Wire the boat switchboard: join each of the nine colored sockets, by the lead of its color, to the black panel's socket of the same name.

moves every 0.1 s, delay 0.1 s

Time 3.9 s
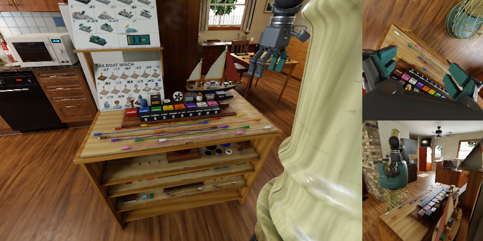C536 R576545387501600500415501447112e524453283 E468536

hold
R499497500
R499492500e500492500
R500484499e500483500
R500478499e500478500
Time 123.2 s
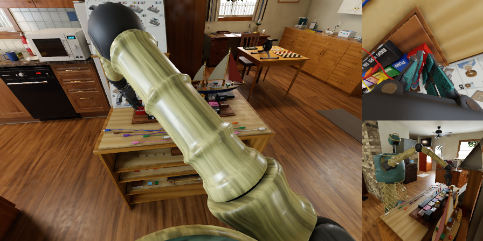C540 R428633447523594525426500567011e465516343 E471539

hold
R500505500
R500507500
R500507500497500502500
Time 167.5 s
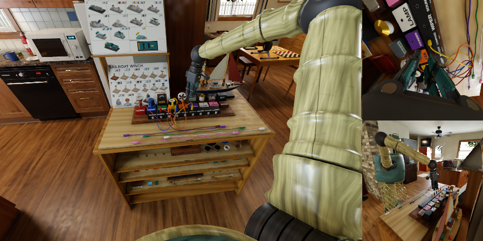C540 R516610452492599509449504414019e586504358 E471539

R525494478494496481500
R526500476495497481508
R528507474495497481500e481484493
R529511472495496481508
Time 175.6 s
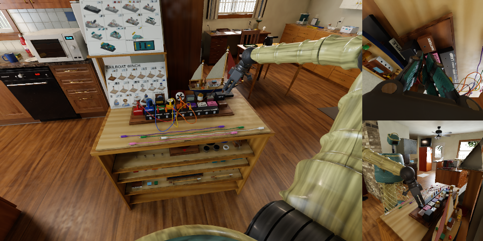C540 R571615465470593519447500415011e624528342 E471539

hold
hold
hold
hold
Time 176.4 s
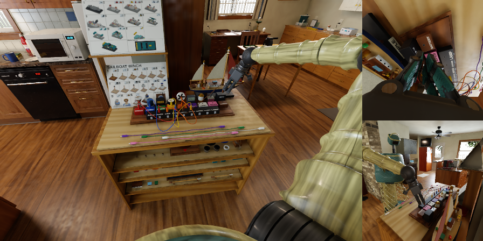C540 R573615466470593519447500415011e627529343 E471539

R501502500
hold
hold
hold
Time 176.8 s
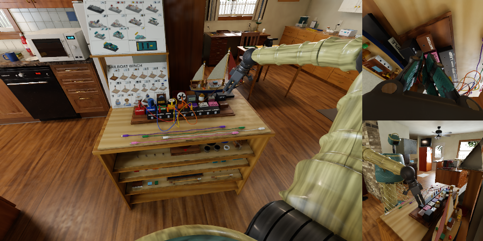C540 R575615467470593519447500415011e628530345 E471539

hold
hold
hold
hold
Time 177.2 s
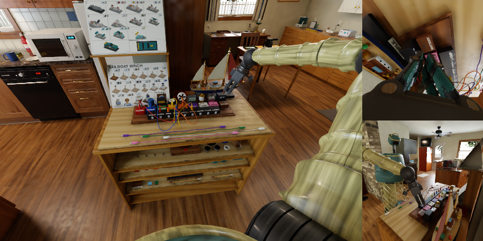C540 R576615467470593519447500415011e629530345 E471539

hold
hold
hold
R498498498
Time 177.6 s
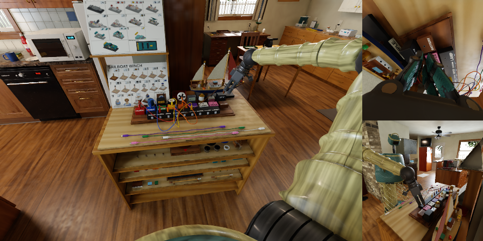C540 R575616467470593519447500415011e628530344 E471539

R497496498
hold
R497498498
R497499498
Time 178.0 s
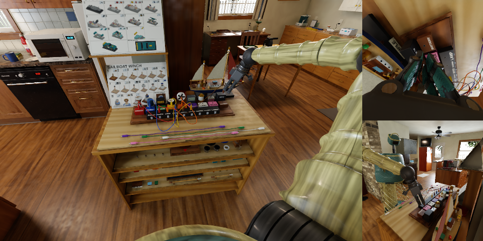C540 R574615466470593519447500416011e626529343 E471539

hold
hold
R500507497
R502515497
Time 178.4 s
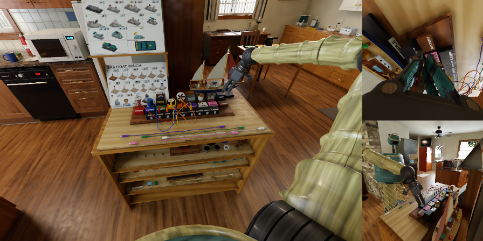C540 R573616466470593519447500415011e626529343 E471539

R503523496
R504526497e507520504
R504525498e507521504
R503521499
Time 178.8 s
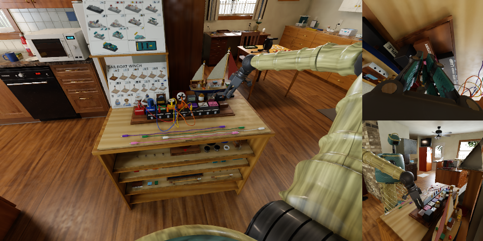C540 R576626465470593519447500415011e629534345 E471539

R501515499
R500511499
R499508499
R499507499
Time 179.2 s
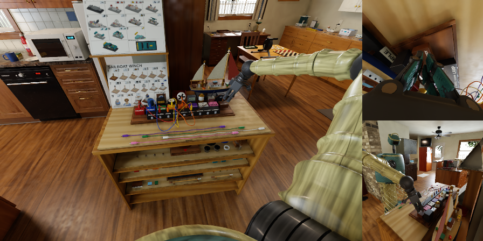C540 R576631465470593519447500415011e629536346 E471539

R499504499
hold
hold
R499505498
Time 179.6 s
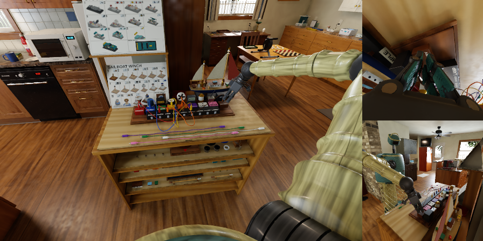C540 R576632465469593520447500415011e629536346 E471539

R499507498
R499507498498500497500
R499507499496500495500
R499507499495500494500
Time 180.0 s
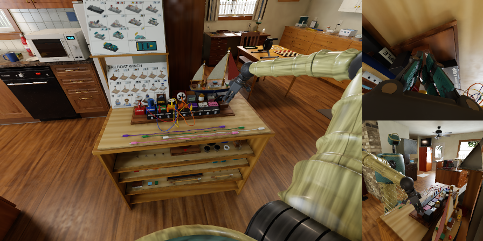C540 R576632466472594519446501416011e627535348 E471539

R500507499495500493500
R500507498
hold
hold
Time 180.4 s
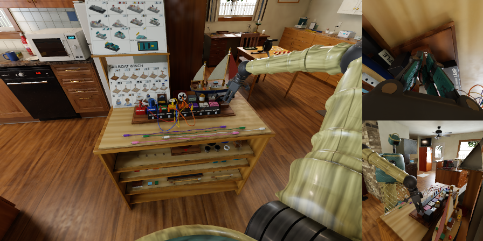C540 R578632467478596516446502416011e626532351 E471539

hold
hold
hold
R502506498
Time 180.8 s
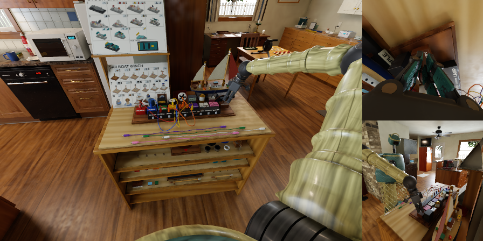C540 R578632467477596516446501416011e626533351 E471539

R503504498
R501504498
R499504498498500498500
R498504499
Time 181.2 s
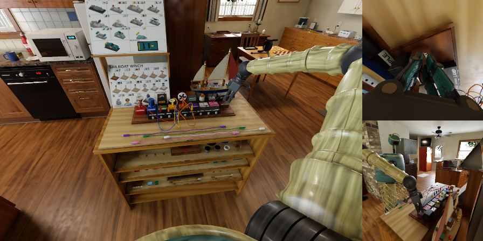C540 R578632467478596515446501416011e625532351 E471539

R498505501
R500505501
R502505500
R502506499
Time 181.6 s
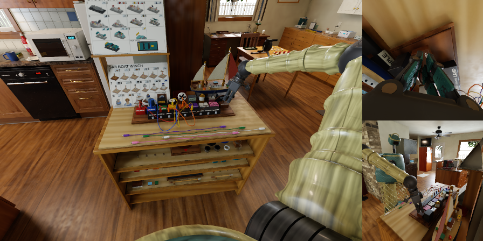C540 R578632467478596514446500416011e625532352 E471539

R502506497
R500506498
R499507499
hold
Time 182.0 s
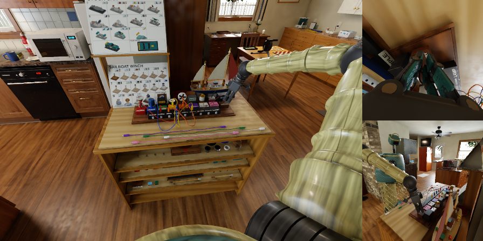C540 R578632467478596515446501416011e625532351 E471539

hold
R499506499500499501500
R498506499501499502500
R498507499501500503500
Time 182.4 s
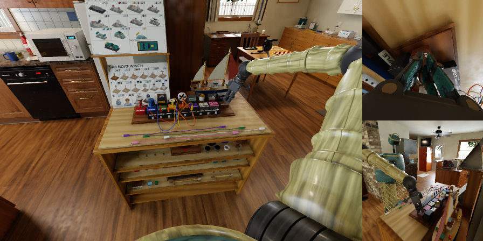C540 R578632467476596517446501416011e626533351 E471539

R498508499500500502500
R499509498
R498508498
R498507498
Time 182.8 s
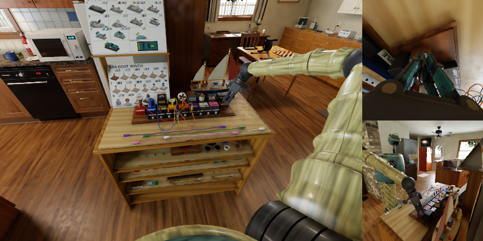C540 R578633467473595518446501416011e628535350 E471539

hold
hold
R499502498
R499497498
hold
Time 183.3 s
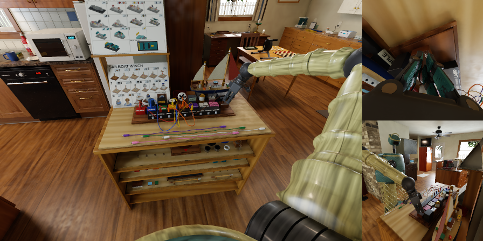C540 R578633466474595517446500416011e628534349 E471539

R498497498
hold
hold
R498497498500500499510
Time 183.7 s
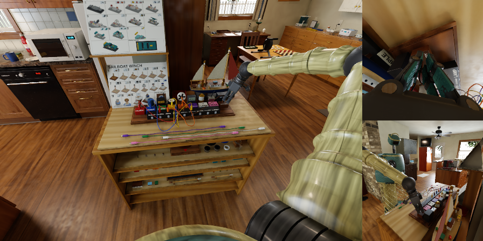C540 R576633466473595516446500416011e625534348 E471539

R498498498500500499508
hold
R497498498
R500490497e507507497
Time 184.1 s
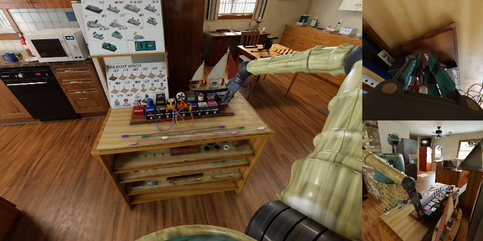C540 R574633465474595516446500416021e623532347 E471539

R503479495
R507466492
R508460490500500499500
R505466487498498492500
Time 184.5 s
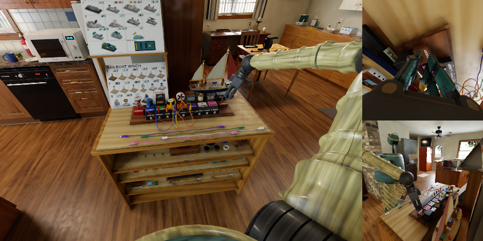C540 R577620462474595517446500416019e626528341 E471539

R499477483496497485500
R493488479494497482500e474472505
R488495475494496481505e471474507
R485499471495496481500e468475508
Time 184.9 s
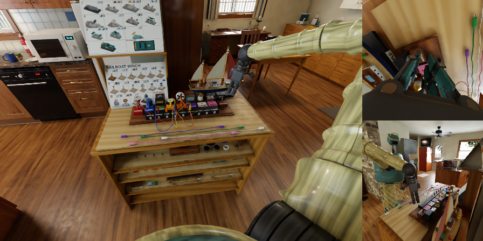C540 R575614453497599510451507413023e614512340 E471539

R483502468495496481509e466476508
R482507467494496481500e464479510
R482511467494497481507e461481512
R483514467494497482500e458484513
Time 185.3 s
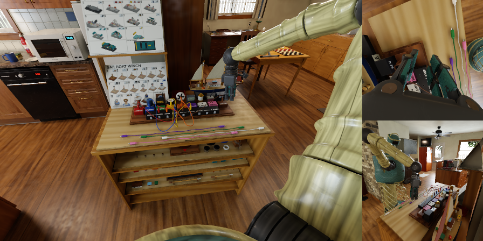C540 R570615442521598504458513410036e603501342 E471539

R484517467494497482507e455487514
R487518470494497482500e451489515
R490520472494497483500e447491515
R489520473494496482500e445494515
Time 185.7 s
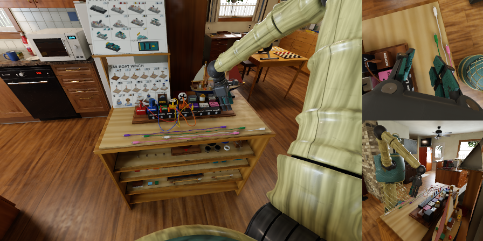C540 R567621430547588498466516407047e586493349 E471539

R486514474495496482500
R487510478496497483500
R490510484496497484500
R496510490496498487500
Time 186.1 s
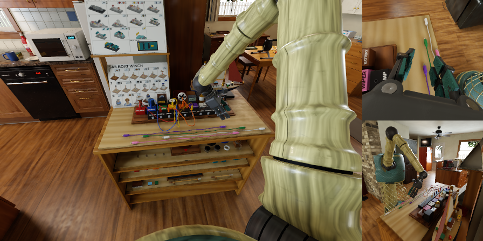C539 R562628419570571496477517404047e557492357 E471539

R500510495497499491500
R500505497
hold
hold
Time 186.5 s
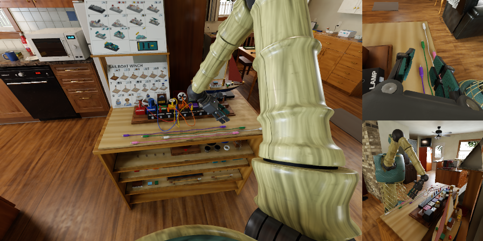C540 R561631417576565494479516404047e549494359 E471539

hold
hold
hold
hold
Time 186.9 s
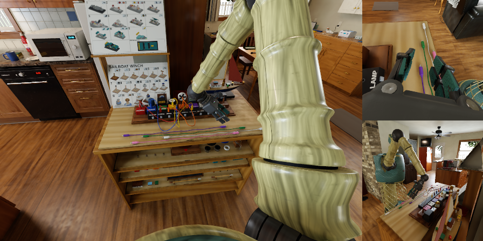C540 R561631417575565494479516404047e549494359 E471539

hold
hold
R501500500
R502500500
R501500500
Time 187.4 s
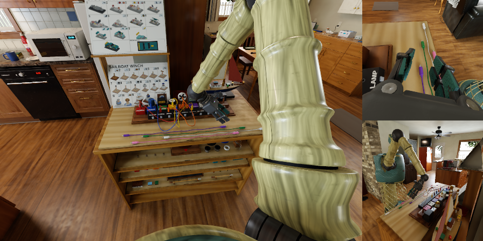C540 R561631418575565494479516404047e550494359 E471539

hold
hold
R499502500499498497485
R498505499497496495470
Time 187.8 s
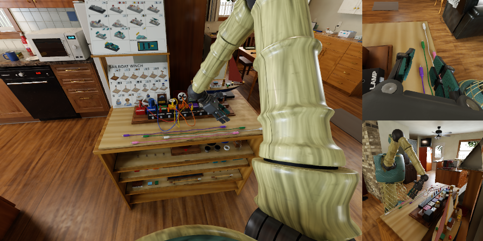C540 R561631418576564495480516403046e548495360 E471539

R497508499496493492500
R497510500495491490500e474513510
R497512499494490488500e470517511
R497513499494490488500
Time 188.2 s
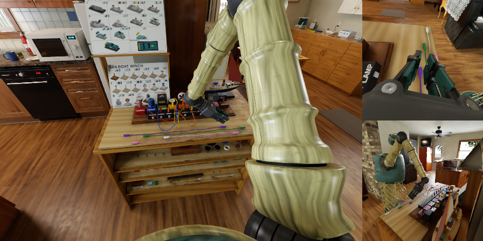C540 R560636418585553500494510401017e537500364 E471539

R496513500495490488500
R496512500495491489500
R497511499496492491500
R499511499497494493500
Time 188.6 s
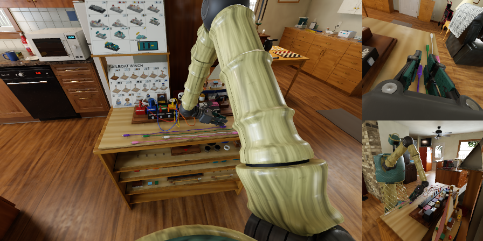C540 R559641418592539509508502400017e524508368 E471539

R501512499498497496500
R502512500e497511507
R501507500e502506504
hold
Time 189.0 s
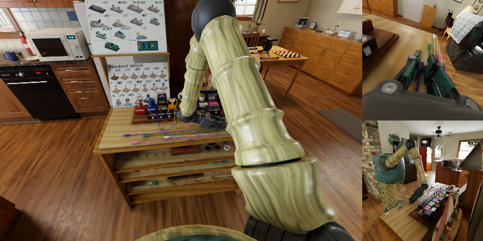C540 R559645418593535510511500401017e521513370 E471539

hold
hold
R500502500500500500483
hold
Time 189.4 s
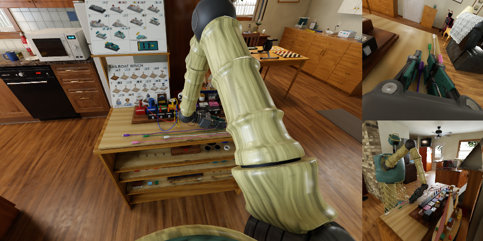C540 R559645418593535510511500401017e521513370 E471539

R500501500500500501500
hold
hold
R500501500
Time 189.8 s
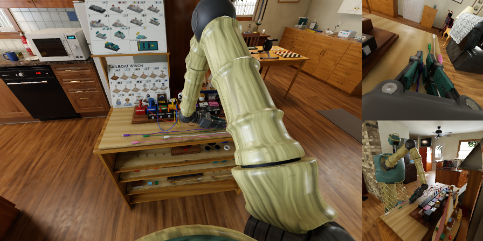C540 R559645418593535510511500401011e521513370 E471539

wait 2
R500495501499499502500
R499488502498498504500
R498486503496497508500
R497487504494495512500e536475490
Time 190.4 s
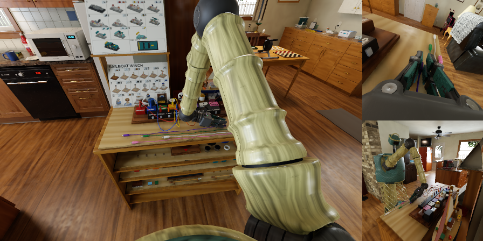C540 R559643418592538511513499401011e523510368 E471539

R497488507492494515500
R496487511491493516500
R495486512492493515500
R494484513492493515500e551485487
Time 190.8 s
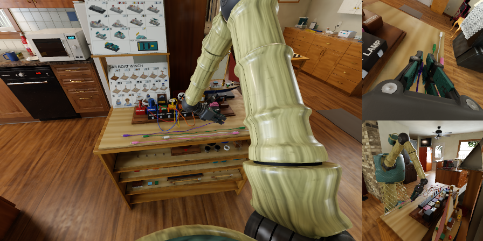C540 R557637422579559513524490403011e544497362 E471539

R494484515492493516500e554490488
R494484517491493516500e553494488
R494484518491493515500e551499490
R493483519492493515500e550504492
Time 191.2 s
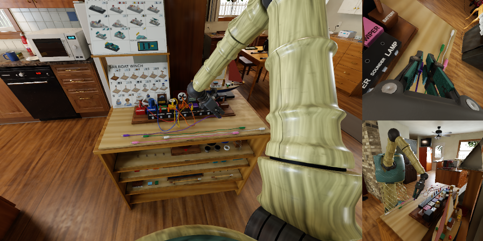C540 R555630429562577512536485408011e567495357 E471539

R492482519492493515500e547508493
R493482519492493515500
R493483519492493515500
R492484519491493516500
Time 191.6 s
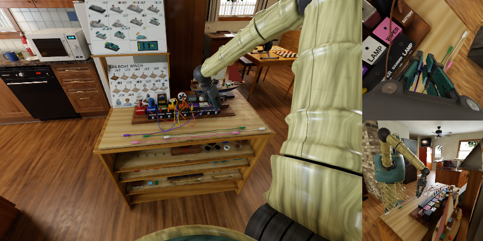C540 R552623437542590507549483415011e585499355 E471539

R493485519491493516500
R493485519492493515500
R493487517492493515500e526526506
R493487516492493516500
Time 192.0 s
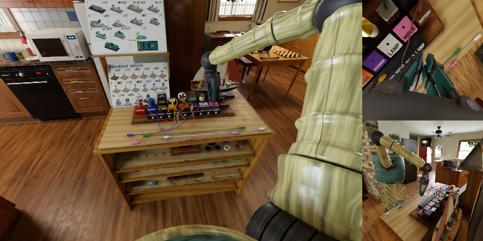C540 R548616445520598497562485423011e598509356 E471539

R495489515491494516500
R495491514491494515500
R494493512492493515500
R494494510492493515500
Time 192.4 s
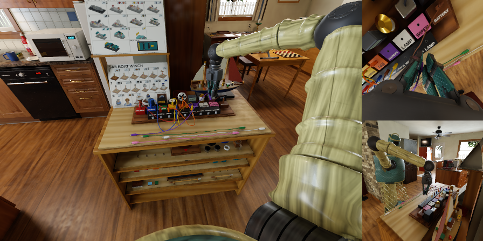C540 R546612452498599485572491431011e603520360 E471539

R497497507492494515500
R497501505493494513500
R498509503495496509500
R498513501497498505500
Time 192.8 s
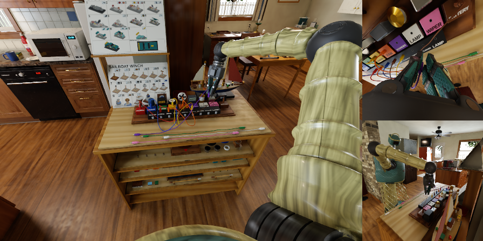C540 R545612455480594473579499439011e604529364 E471539

R499509500
hold
hold
R499499498
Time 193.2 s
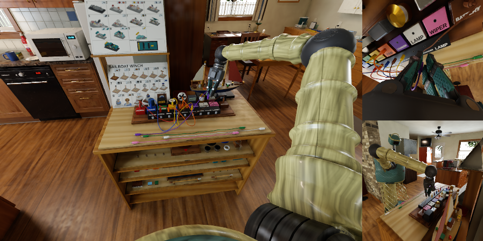C540 R545615456478593472579500439011e605531365 E471539

hold
hold
hold
hold
hold
R499499499
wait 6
R499504505
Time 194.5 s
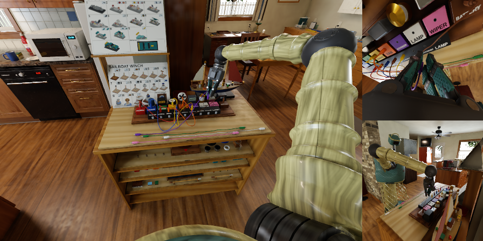C540 R544615455478593472579500439011e605530365 E471539

R499510510500500499500
R499517510
R500521507
R501522502
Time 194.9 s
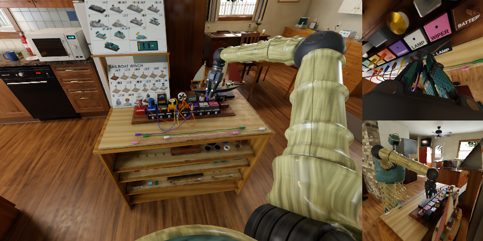C540 R544621459479593471580499439011e601532367 E471539

R500521500
R499517499
R499512500e502508502
R499508500
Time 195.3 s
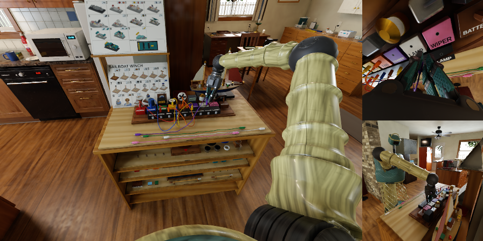C540 R544630459479593471580499439011e600537370 E471539

R500506499
R499503499
hold
hold
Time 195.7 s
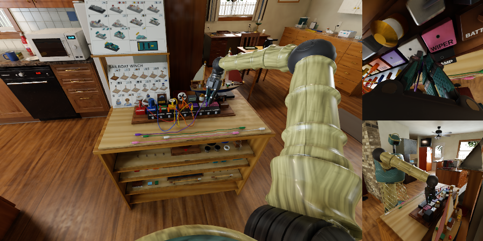C540 R544632459479593471579500439011e600538370 E471539

hold
R501499497
R502499495
R502499494
R501499494
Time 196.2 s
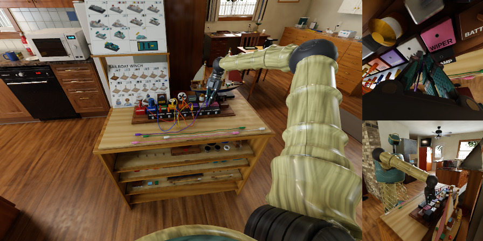C540 R545632458479593472579500439011e602538369 E471539

R501499495
R501500497
R500503498
R499505499
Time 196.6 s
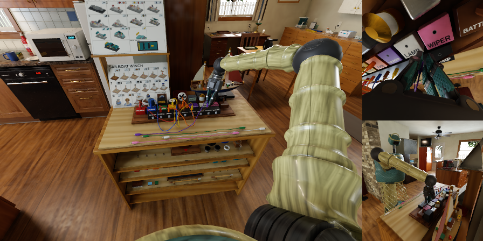C540 R546632457479593471579500439011e603538369 E471539

R499504500
hold
hold
R499505499
R499507499
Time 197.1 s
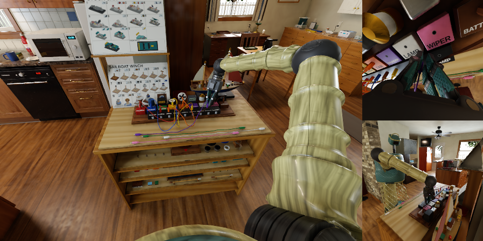C540 R546633457479593471580499439011e603538369 E471539

R499507499502500498500
R499507499504500497500
R499506499506500496500
R499506500507500495500
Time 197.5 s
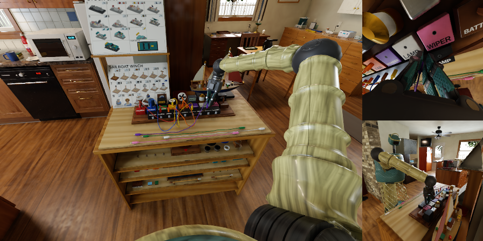C540 R546634457481595474580499440011e603536369 E471539

hold
hold
R500504500
hold
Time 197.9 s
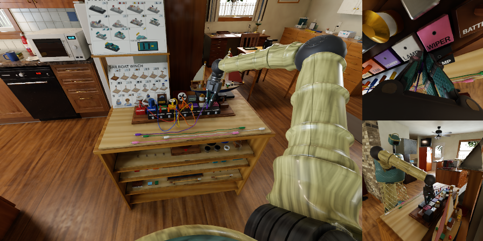C540 R545634457484596478580499440011e603535368 E471539

R500503500
R500501500
R500498500
R500497500
